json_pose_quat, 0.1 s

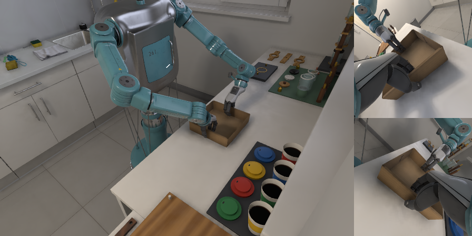R 498 -102 29, 0 0 -100, 0 100 0, 24, tips 15 27 124, 21 67 125, 4 66 125. L 500 106 26, 0 -2 -100, 0 100 -2, 24, tips 15 -28 124, 21 -66 125, 4 -67 125. Base. Camera 902 -749 743, -52 57 -63, 78 63 -7
{"right": {"position": [0.498, -0.102, 0.029], "rotation": [0.000, -0.002, -1.000, 0.001], "gripper": 0.024, "thumb": [0.015, 0.027, 0.124], "index": [0.021, 0.067, 0.125], "middle": [0.004, 0.066, 0.125]}, "left": {"position": [0.500, 0.106, 0.026], "rotation": [0.001, 0.001, 1.000, -0.009], "gripper": 0.024, "thumb": [0.015, -0.028, 0.124], "index": [0.021, -0.066, 0.125], "middle": [0.004, -0.067, 0.125]}, "base": [0.000, 0.000, 0.000]}

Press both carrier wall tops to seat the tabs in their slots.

{"right": {"position": [0.497, -0.103, 0.038]}, "left": {"position": [0.500, 0.105, 0.036], "rotation": [-0.001, 0.001, 1.000, -0.007]}}
